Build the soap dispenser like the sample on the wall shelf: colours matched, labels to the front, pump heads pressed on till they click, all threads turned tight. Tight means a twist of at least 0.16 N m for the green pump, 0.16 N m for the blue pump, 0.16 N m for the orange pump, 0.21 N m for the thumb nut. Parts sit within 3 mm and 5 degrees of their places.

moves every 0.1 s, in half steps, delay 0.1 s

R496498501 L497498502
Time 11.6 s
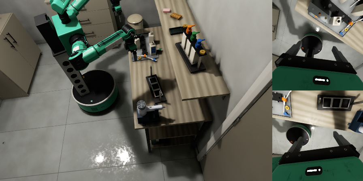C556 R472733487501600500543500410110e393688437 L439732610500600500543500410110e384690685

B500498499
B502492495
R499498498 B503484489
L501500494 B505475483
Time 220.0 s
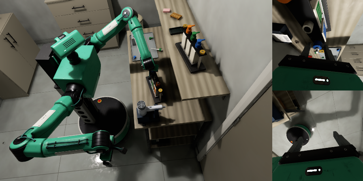C556 R447733307500600500489500401110e354689306 L509771479513590542404501528048e471678531

L497504500460500513500
L497504500459498511500
L497504500462490509500
L497504500467480508500
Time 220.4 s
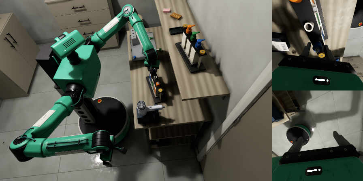C556 R447733307500600500489500401110e354689306 L509772479503599513404500526048e470684549

L497502500478464503500
L498500501493450500500
L497498500500456500500
L497498500500472500500
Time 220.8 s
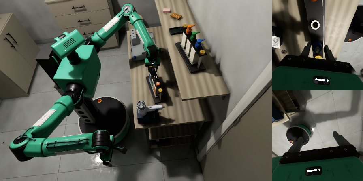C556 R447733307500600500489500401110e354689306 L509773479500600500400500497048e469688557

L500498503500488500500
L501498504500496500500
hold
hold
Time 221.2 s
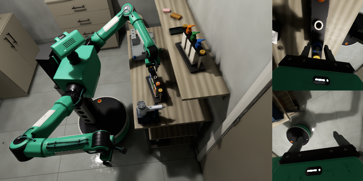C556 R447733307500600500489500401110e354689306 L509773479500600500401500488048e469687557

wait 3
L498498504
L497498507500500500481
hold
hold
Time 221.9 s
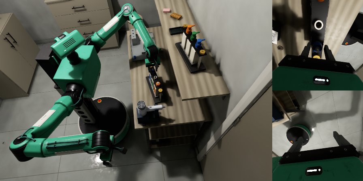C556 R447733307500600500489500401110e354689306 L509773479500600500401500489046e469687557

hold
hold
hold
L498502501499508498500
L498502501497546500500e504510502
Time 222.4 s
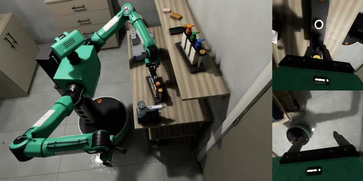C556 R447733307500600500489500401110e354689306 L509773479500600500401500489032e469687557

L498502501498586501500
L500502503500604500500
L497502502497608500500
L497502502497608500500e509526509
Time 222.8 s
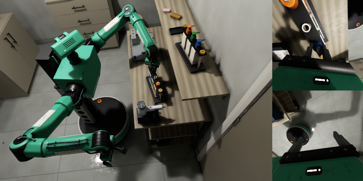C556 R447733307500600500489500401110e354689306 L509773479499600500414499551032e470690559

L497502502498608501500
L497502502498610501500
L497502502498610501500
L497502502498610501500e506522505
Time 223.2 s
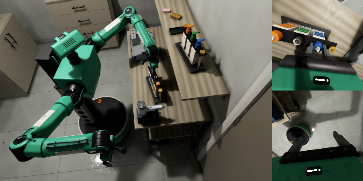C556 R447733307500600500489500401110e354689306 L509773479499600501478499598032e471696561

L497502502498608501500
L496502501498610501500
L496502501497608502500e507522503
L496502501497608502500
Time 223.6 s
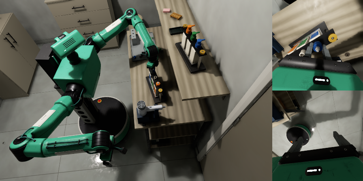C556 R447733307500600500489500401110e354689306 L509773479500600501556499583032e472700562

L496502501497610502500
L496502501497610502500e505522504
L497502502497608502500
L497502502498610501500
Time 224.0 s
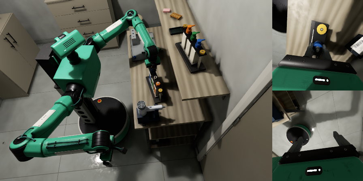C556 R447733307500600500489500401110e354689306 L509773479500600501599500515032e473704563

L497502502500610503500e504514499
L497502502500610503500
L497500502498608501500
L497500502498608501500e504516499
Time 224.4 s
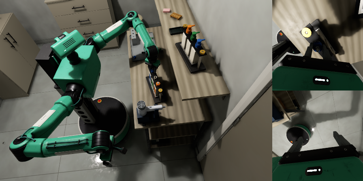C556 R447733307500600500489500401110e354689306 L509773479500600501578500437032e474707564

L497500502498608501500
L496500501498608501500
L496500501498608501500e503512500
L498500501498608501500
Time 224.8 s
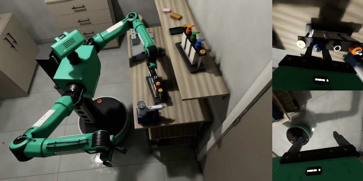C556 R447733307500600500489500401110e354689306 L509773479500600500517500401032e474711565

L498500501498610501500
L498500501498608501500e503514500
L497500500498598501500
L496500501498562501500
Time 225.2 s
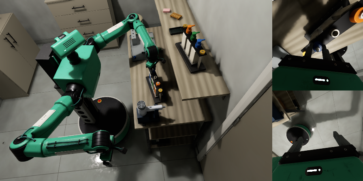C556 R447733307500600500489500401110e354689306 L509773479500600501432501427032e475713565

hold
hold
L497500500498500501500
L497500500498500501511
hold
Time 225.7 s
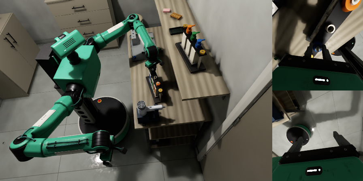C556 R447733307500600500489500401110e354689306 L509773479500600501420501440032e475714565

hold
hold
L498498504498492501500
L498498504500454500500
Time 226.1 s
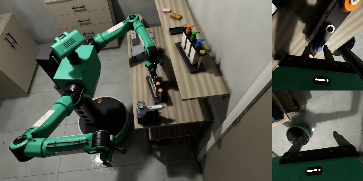C556 R447733307500600500489500401110e354689306 L509773479500600501420500441043e475714565

L500498503502412499500e499488498
L498498501502396499500
L498498501500394500500
L500498503500392500500e499488496
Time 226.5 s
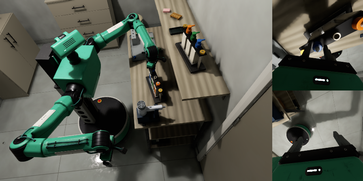C556 R447733307500600500489500401110e354689306 L509773479500600501462501407043e474713565

L498498504502390499500
L497498502502394499500
L498500501500394500500e499488496
L500500503500392500500
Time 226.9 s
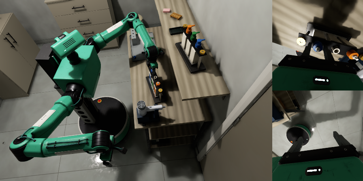C556 R447733307500600500489500401110e354689306 L509773479500600501542501409043e474710564

L500498503502392499500
L497498502502390499500e500486493
L497498502500390500500
L498498501500392500500
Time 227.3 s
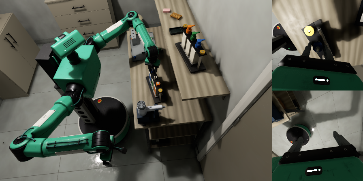C556 R447733307500600500489500401110e354689306 L509773479499600501595501470043e474707564

L500500503502392499500e498482494
L500498503502394499500
L497496502502394499500
L497498502502392499500
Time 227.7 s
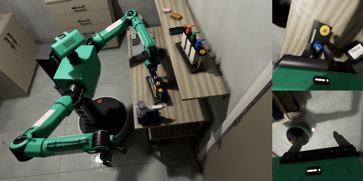C556 R447733307500600500489500401110e354689306 L509773479499600501592501539043e473703563

L500498503500392500500e497482492
L500498503500392500500
L498498501502392499500
L498498501502392499500e496478491
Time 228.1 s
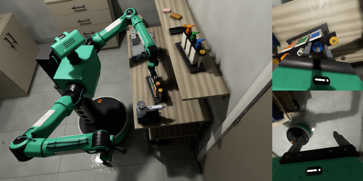C556 R447733307500600500489500401110e354689306 L509773479499600500534500594043e472700562

L498500501502392499500
L500498503502392499500
L498498504500392500500
L498498504500392500500e495476489
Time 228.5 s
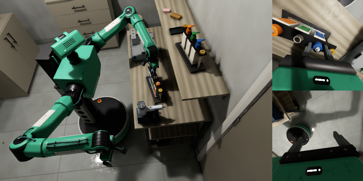C556 R447733307500600500489500401110e354689306 L509773479499600500445499584043e471695561

L498498501502392499500
L498498501502392499500
L498500504500400500500
L500498503500438500500
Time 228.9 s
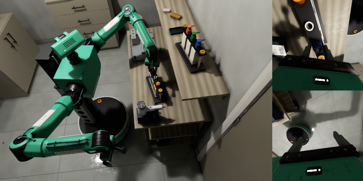C556 R447733307500600500489500401110e354689306 L509773479500600500401500516043e469689558

hold
hold
L498498501500500500486
hold
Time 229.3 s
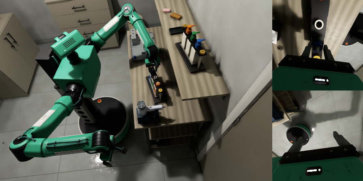C556 R447733307500600500489500401110e354689306 L509773479500600500401500488043e469688557

hold
hold
L497500502500508500500
L497500502500546500496
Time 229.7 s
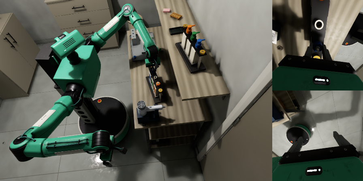C556 R447733307500600500489500401110e354689306 L509773479500600500401500488032e469688557

L497500502498586501500e506520508
L497500502498604501500
L497500502498608501500
L497500502498610501500
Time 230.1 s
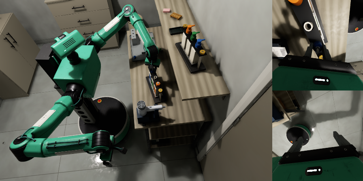C556 R447733307500600500489500401110e354689306 L509773479500600500409500541032e470691559

L497500502498608501500e509524506
L496500501498608501500
L496500501498606501500
L497500502498606501500e507522503
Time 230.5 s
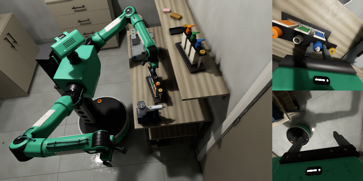C556 R447733307500600500489500401110e354689306 L509773479500600500469500595032e471697561

L498500501498610501500
L498500501498610501500
L497500502497608502500e505520504
L496500501497608502500
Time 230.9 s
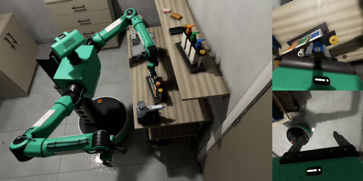C556 R447733307500600500489500401110e354689306 L509773479500600501539499592032e472701563

L496500501498608501500
L496500501498608501500e506520501
L496500501498610504500
L497500502498610504500
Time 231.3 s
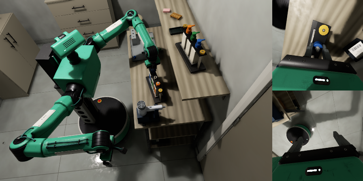C556 R447733307500600500489500401110e354689306 L509773479501600501597499525032e473705563

L497500502498608504500e504516499
L497500502500606503500
L497500502498610501500
L497500502498610501500e503512500
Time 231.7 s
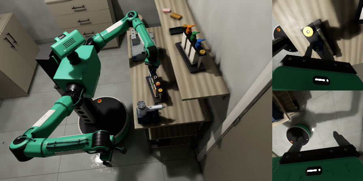C556 R447733307500600500489500401110e354689306 L509774479500600501584500446032e474708564

L497500502500608503500
L498500501500606503500
L498500501498608501500
L498500501498608501500e503512500
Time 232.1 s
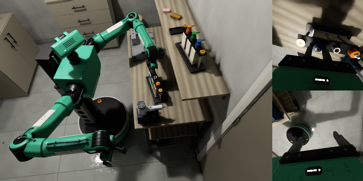C556 R447733307500600500489500401110e354689306 L509774479500600501517501401032e474711565

L497500500498610501500
L497500500498608501500
L497500500498600501500e501510502
L497500500497564502500
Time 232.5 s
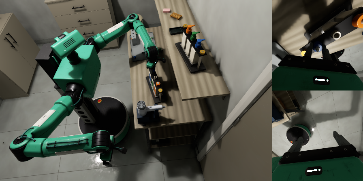C556 R447733307500600500489500401110e354689306 L509774479500600501440501420032e475714565

hold
hold
L496500501498500501500
hold
L497500500498500501511
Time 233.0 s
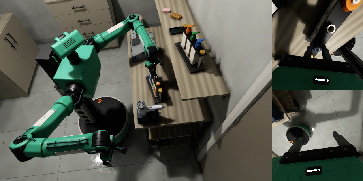C556 R447733307500600500489500401110e354689306 L509774480500600501420501441032e475714565

hold
hold
hold
L498498504498492501500
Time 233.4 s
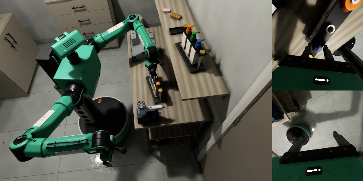C556 R447733307500600500489500401110e354689306 L509774479500600501419500441043e475714565

L498498504500458500500
L498498501502420499500
L498498501502404499500e501490494
L498498501500402500500
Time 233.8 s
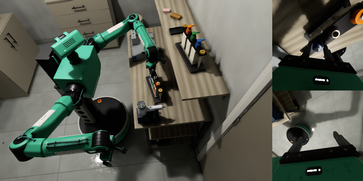C556 R447733307500600500489500401110e354689306 L509774479500600501449500414043e475714565

L498498504500402500500
L498498504502400499500e499486496
L498498501502402499500
L498498501500404500500
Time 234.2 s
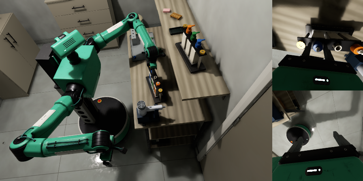C556 R447733307500600500489500401110e354689306 L509774479500600501513501401043e474711565

L498500501500402500500e499488496
L500500503502402499500
L500498503502402499500
L497498502500404500500
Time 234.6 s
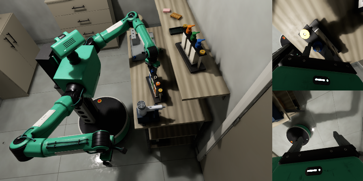C556 R447733307500600500489500401110e354689306 L509774479499600501582501443043e474709564

L497498502500402500500e498486497
L498498504502408499500
L500498503502442499500
hold
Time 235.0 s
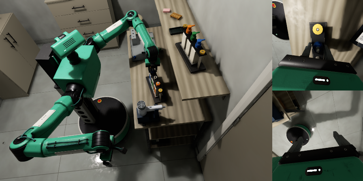C556 R447733307500600500489500401110e354689306 L509774479499600501600501508043e473706564

hold
L498498501499500498495
hold
L497498502500500500495
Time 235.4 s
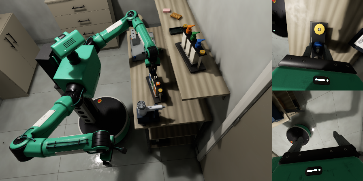C556 R447733307500600500489500401110e354689306 L509774479500600501599500512038e473706563

hold
L500500503500500500495
hold
L498498501500506500495
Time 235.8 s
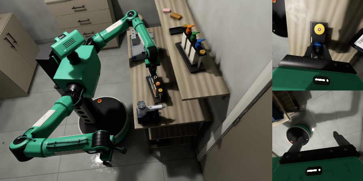C556 R447733307500600500489500401110e354689306 L509774479499600501599501512032e473706564

L497498502498538501500
L497500502498572501500
L497500502498586501500e503510500
L498500501498590501500
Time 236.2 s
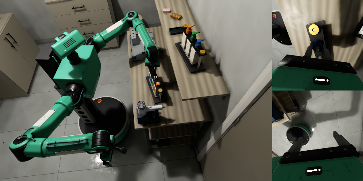C556 R447733307500600500489500401110e354689306 L509774479499600501599501484032e474707564

L498498501498588501500
L497498502498588501500
L496500501497588500500e501508502
L497498500497590500500
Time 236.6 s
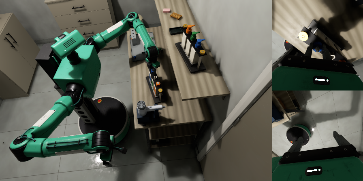C556 R447733307500600500489500401110e354689306 L509774479500600501561501421032e474710564

L498498501498592501500
L500500503500584500500
L498500501500554500500
L498500501500522500500
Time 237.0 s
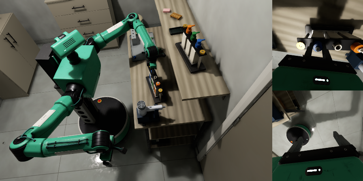C556 R447733307500600500489500401110e354689306 L509774479500600500509500400033e474712565

hold
hold
L498500501500502500511
hold
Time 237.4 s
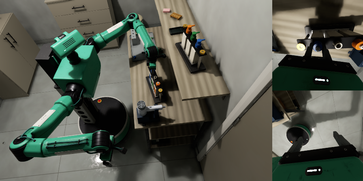C556 R447733307500600500489500401110e354689306 L509774479500600501500501400034e474712565

hold
hold
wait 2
L498478501
L504458502499496498500e496478498
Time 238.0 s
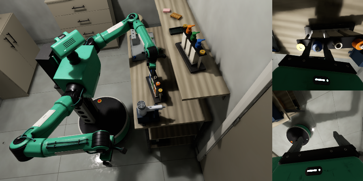C556 R447733307500600500489500401110e354689306 L509774479500600501499501400043e474713565

L531446505498476497500e497470492
L558446513498454494500
L560466536498436494500
L545492564495426493500
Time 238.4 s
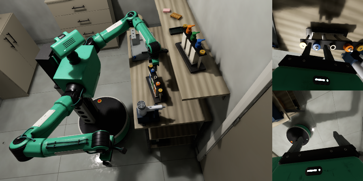C556 R447733307500600500489500401110e354689306 L516764480502600500517499401043e474707564

L524514590493424493500
L508528606491422491500
L502536611491422491500e446520579
L502536611490422492503e442520574
